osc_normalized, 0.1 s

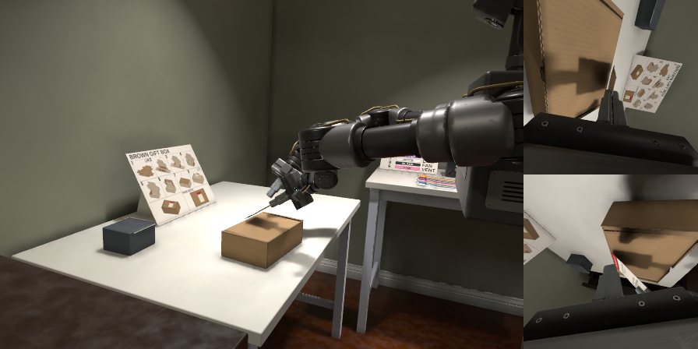R 694 -224 162, 41 55 -73, -90 9 -44, 0. L 644 -136 157, 81 -8 -58, 57 -6 82, 0. Base. Camera 207 931 476, 41 -89 -19, -91 -42 4

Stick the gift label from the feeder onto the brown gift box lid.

[0.012, 0.068, -0.032, 0.000, 0.000, 0.000, 0.99, -0.023, 0.004, -0.038, 0.000, 0.000, 0.000, 1.00, 0.000, 0.000, 0.000]
